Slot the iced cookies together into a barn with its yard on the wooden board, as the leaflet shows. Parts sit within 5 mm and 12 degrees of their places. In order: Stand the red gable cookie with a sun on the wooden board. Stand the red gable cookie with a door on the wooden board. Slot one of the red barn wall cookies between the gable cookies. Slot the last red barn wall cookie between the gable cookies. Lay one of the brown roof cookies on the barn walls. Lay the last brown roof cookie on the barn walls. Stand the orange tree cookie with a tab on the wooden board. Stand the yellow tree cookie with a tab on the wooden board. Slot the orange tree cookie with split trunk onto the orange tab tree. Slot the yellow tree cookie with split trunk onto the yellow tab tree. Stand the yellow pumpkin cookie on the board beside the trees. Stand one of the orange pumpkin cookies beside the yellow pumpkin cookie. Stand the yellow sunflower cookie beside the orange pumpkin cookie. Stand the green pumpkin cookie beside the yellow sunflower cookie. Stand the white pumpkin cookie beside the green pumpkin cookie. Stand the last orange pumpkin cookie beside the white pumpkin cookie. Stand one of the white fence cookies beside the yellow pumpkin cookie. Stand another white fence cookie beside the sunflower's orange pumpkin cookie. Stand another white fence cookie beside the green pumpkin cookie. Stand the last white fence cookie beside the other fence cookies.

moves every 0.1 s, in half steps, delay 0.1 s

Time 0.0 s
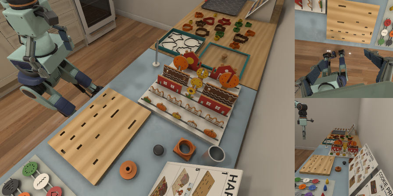C553 R424585355500600500479500402138e367498420

hold
B504500500
B514501500
B528501500
B541502500
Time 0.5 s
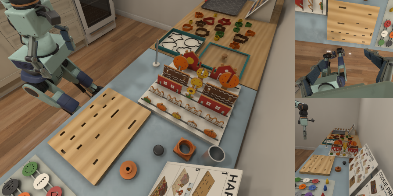C553 R425584354500600500479500402138e369498420

B551503500
B558503500
B561503500
B561503500
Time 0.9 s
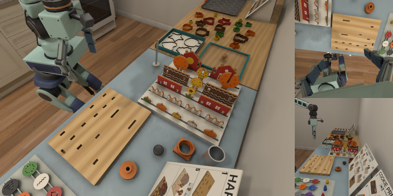C553 R450585350500600500479500402138e390498417

B558503500
B551502500
B541502500
B529501500
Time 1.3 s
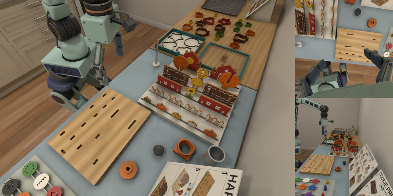C553 R474585346499600500479500402138e415498412

B515501500
hold
hold
hold
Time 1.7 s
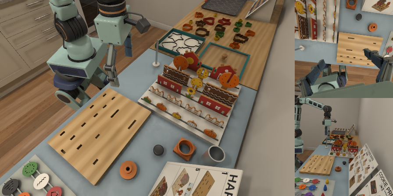C553 R480585346499600500479500402138e423498411

hold
hold
hold
R511502510500502500496
R526506524500504500485
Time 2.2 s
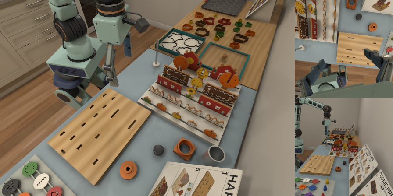C553 R479585346500600500479500402138e423498411

R547512542500506500500
R562518556500508500480
R573520566500510500500
R578520570500510500481
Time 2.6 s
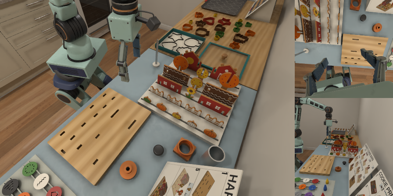C553 R488587354499600500474500403118e425498412

R578520570502510499500
R579520572502510499481
R579520572501510497500
R579520572501510497482
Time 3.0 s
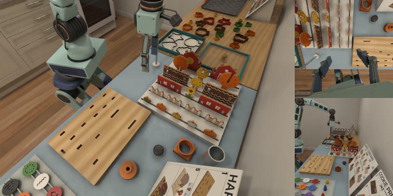C553 R505591369499600500467500406093e432500411

R578520570502510499500
R575520569502510499482
R576520571499510498500
R579520572499510498483
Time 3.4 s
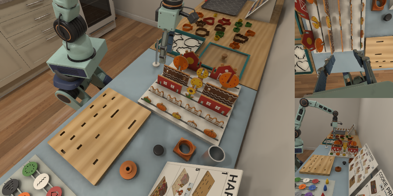C553 R522596384499600501459500409069e442503411

R577520568502510499500
R577520568502510499489
R573520566501510497500
R569520563501510497492
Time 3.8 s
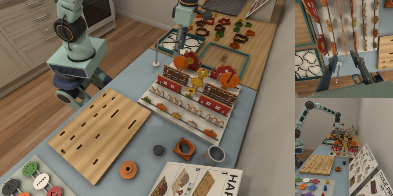C553 R539600400499600501452500412047e455508413

R564520559501508497500
R560522553501508497490
R554526547501508497500
R547526542502506499489
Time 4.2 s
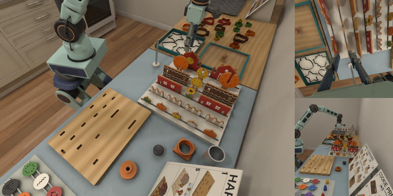C553 R553605413499600500446500416033e467516417

R533526531
R520524518499502498500
R509514506
hold
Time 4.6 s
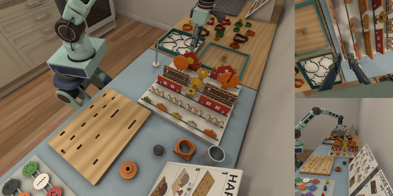C553 R560611419499600500444500417022e474522419

hold
R500500500
hold
hold
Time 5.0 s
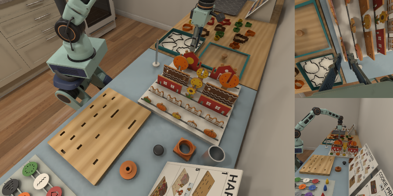C553 R561611420500600500443500418022e474522419

hold
R499510498
R499522498
R501536497
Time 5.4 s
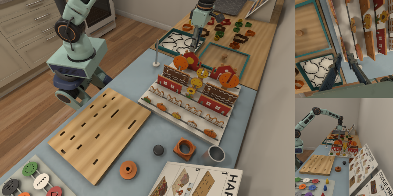C553 R561613420500600500444500417022e475522419

R501546497502502499500
R499542498
R500526500500500500500
R501512502
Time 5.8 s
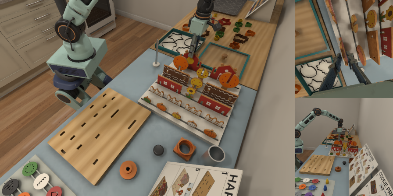C553 R561621419500600501443501418022e476524419

hold
hold
R500500500500500500485
hold
hold
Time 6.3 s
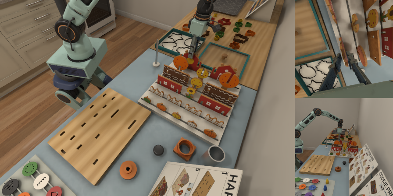C553 R561622420500600501443501418022e477524419

hold
hold
hold
R500500500500500500497
hold
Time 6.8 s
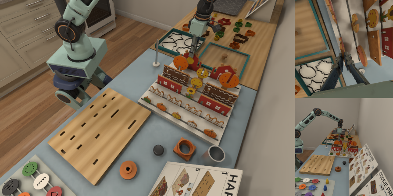C553 R561622420500600501443500418007e477524419

hold
hold
hold
R500484500
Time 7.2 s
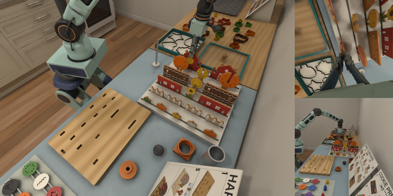C553 R561622420500600501443500418006e477524419

R498466501
R497440499
R496422498500502500500
R495404491500504500500
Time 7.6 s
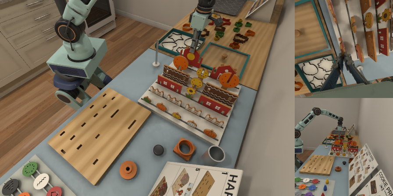C553 R560613419500600501443501418006e475523419

R488398484500508500500
R477400474500512500500
R468408463501518502500
R456428447501526502500
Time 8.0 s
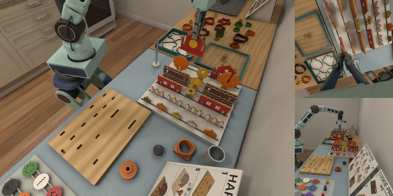C553 R557591415500600501437501422006e469517419

R444452431500532500500
R436480426500536500500
R435502425501538502500
R436520422499538503500
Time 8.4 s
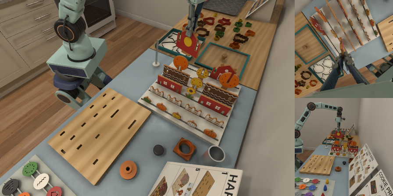C553 R545583401501600501420501440006e459510415

R436526422499538503500
R434526423498538501500
R437528424500536500500
R438528425501536502500
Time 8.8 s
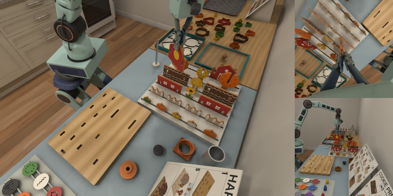C553 R533588386500600501407501462006e449505413

R435528425499536503500
R435526425498536501500
R434526423498538501500
R436528422500538500500
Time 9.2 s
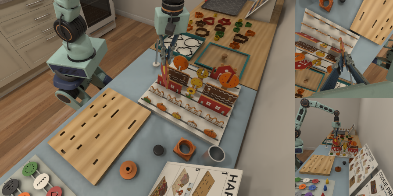C553 R517594368500600501400500492006e443503410

R437528424500538500500
R437526424498536501500
R438526425498536501500
R440528429498534501500
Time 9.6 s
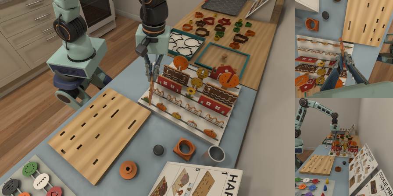C553 R503601351500600501402500520006e441503407

R442528432499534503500
R448528438501530502500
R450528441500528500500
R456528447498526501500
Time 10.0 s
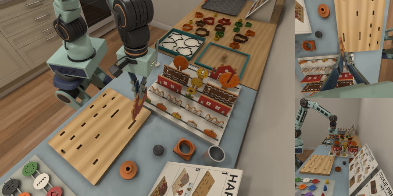C553 R491607336500600502410499543006e442504402

R460532454498524501500
R473532467498516501500
R483528480498508501500
R493520492500504500500
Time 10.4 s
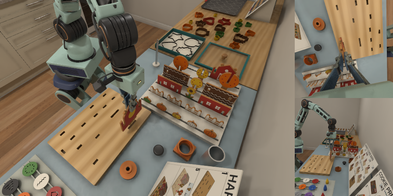C553 R484614328499600501417499556006e444506397

R499514498
hold
hold
hold
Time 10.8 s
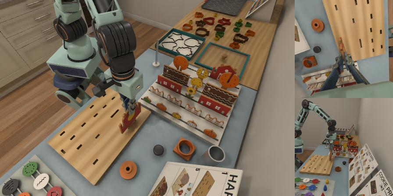C553 R483616327500600501418499557006e445507396

hold
R500500500
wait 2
R500502500
R500506500
R502508499
R501510497
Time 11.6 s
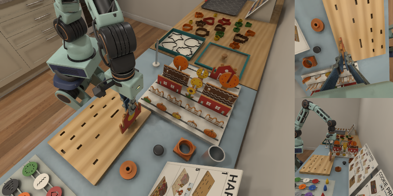C553 R484617327500600501418499557006e445507395

R499510498
R500510500
R500508500
R500510500
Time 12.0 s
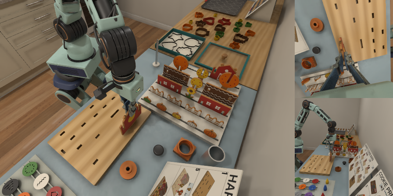C553 R484619327500600501418499557006e446508395

R500510500
R500510500
R500506500
hold
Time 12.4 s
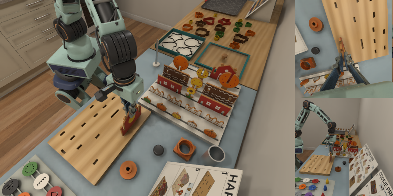C553 R484621327500600501418499557006e447509394

R500500500499500498506
hold
R500500500500500500500
hold
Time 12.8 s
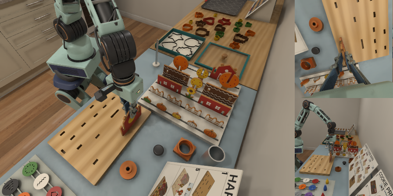C553 R484621327500600501418500557012e446508394

hold
hold
R500484500500500500510
R500464500
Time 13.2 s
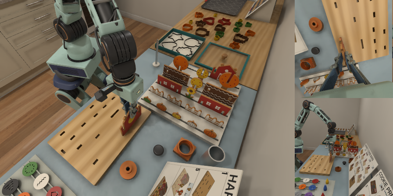C553 R484621327500600501418499557012e447509394

R500440500
R505426504500498500500
R534436521495486499500
R565458542490472499500
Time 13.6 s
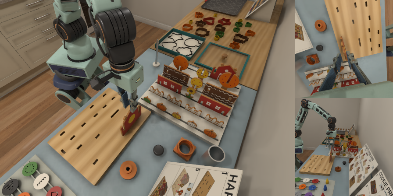C553 R485608327500600500417500556022e443506397

R585480556488466500500
R588492556487466498500
R591500557489464497500
R588502556489464497500
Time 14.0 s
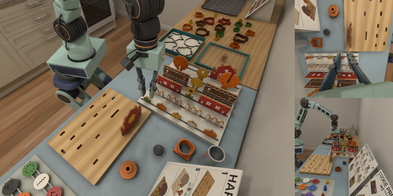C553 R503604339502600491406505533022e443504404

R590504555486464497500
R588504556488464496500
R589502558489464497500
R588504556489464497500
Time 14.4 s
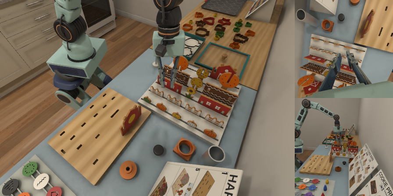C553 R522605351508598484401509505022e447505408

R588504556489464497500
R585502556488466496500
R588502556488466496500
R588502556488464496500
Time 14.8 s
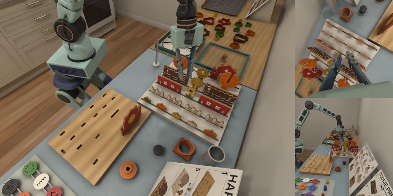C553 R541605364514596478403510478022e454508412

R588504556489464497500
R587502555488464496500
R589504558488464496500
R585502556488466496500
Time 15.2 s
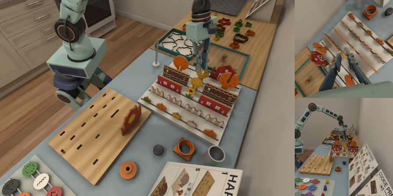C553 R560606376523594474413508452022e462512415

R583504552488468496500
R580504550489468497500
R575506546489470497500
R571508544491472496500
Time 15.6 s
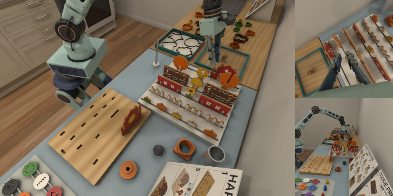C553 R578607387530591473427504432022e471519418

R568512538491474496500
R561514531492476495500
R548516522495482496500
R532516511496490498500
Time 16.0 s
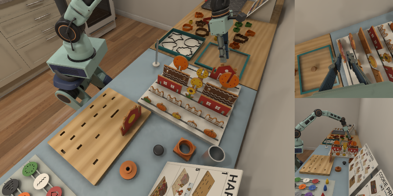C553 R592610395537589474441501419022e479527420

R516512504
hold
hold
hold
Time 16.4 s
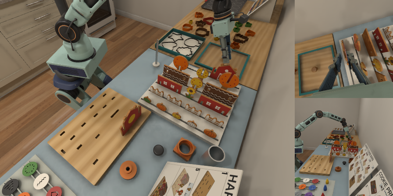C553 R595612396538589474443500418022e482531421

hold
R505510492500498500500
R511520487
R517538485
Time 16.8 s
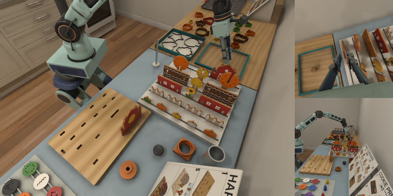C553 R595612396538589474443500418022e483531420

R521546488
R519542489
R513528490
R507512496
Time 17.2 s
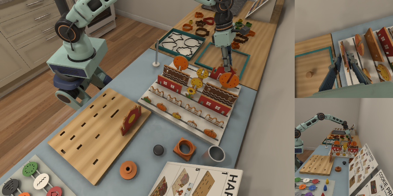C553 R600622392538589474444500417022e487537418

R502504499
hold
R500500500500500500485
hold
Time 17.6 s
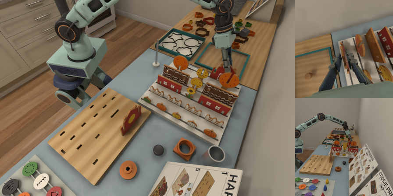C553 R600623392538589474444500417022e488538418

hold
hold
hold
hold
R500484500
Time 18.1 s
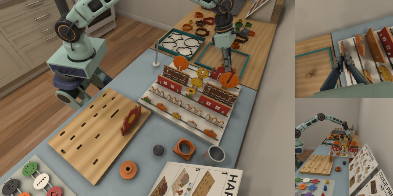C553 R600623392538589474444500417007e488539418

R500466500
R497440499
R493424497500502500500
R484408493500506500500
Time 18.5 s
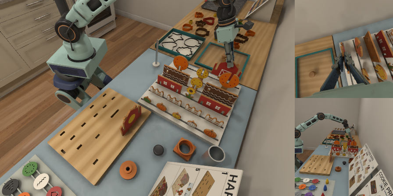C553 R600614392538589474444500417007e487537418

R473402491500508500500
R456406485500514500500
R440418478500520500500e457448498
R424438471501526502500
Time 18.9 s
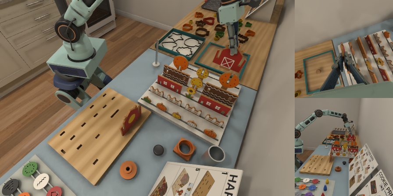C553 R592593389536588471437501422007e480528418

R410458463501530502500
R401480464499532503500
R400496462498534501500
R397506462498536501500
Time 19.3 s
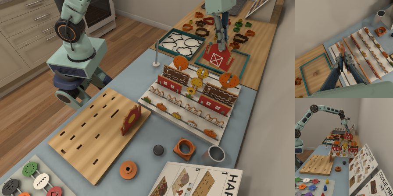C553 R576586383530589465423501436007e468516419

R396508463501536502500
R400508462501534502500
R397510462499534503500
R398508463499534503500
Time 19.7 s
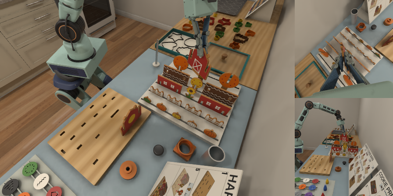C553 R551587374519588457408501460007e454507421

R398508463501534502500
R400508462501534502500
R398510463499534503500
R401508464499534503500
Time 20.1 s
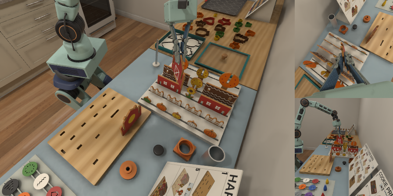C553 R531589366509589454402501482007e443502421

R398508463501536502500
R397508462501536502500
R398508463499534503500
R399508465499534503500
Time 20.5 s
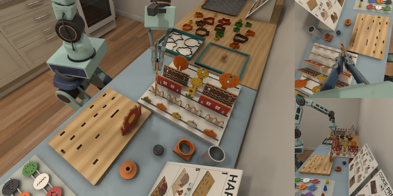C553 R507591357495589454401500511007e433499420

R399508465499534503500
R405510467500532500500
R409514466500530500500
R416522469500528500500
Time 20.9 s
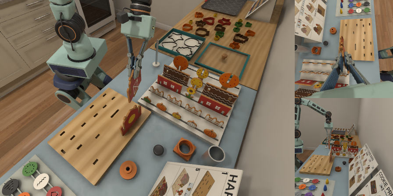C553 R485593350484588456406500534007e425498418

R425530473501526502500
R437536477499522503500
R446542481499518503500
R458548485500514500500
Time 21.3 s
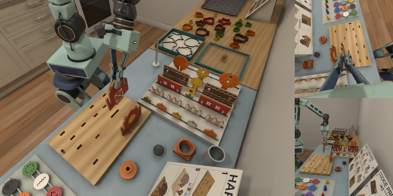C553 R470600344476588460414499551007e422497417

R470550490500510500500
R481548493500506500500
R491544496500504500500
R493538500
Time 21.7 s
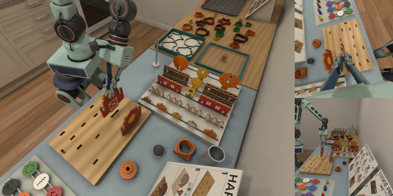C553 R464610342473588462417499556007e426498416

R497528499
R500520500
R500514500
hold
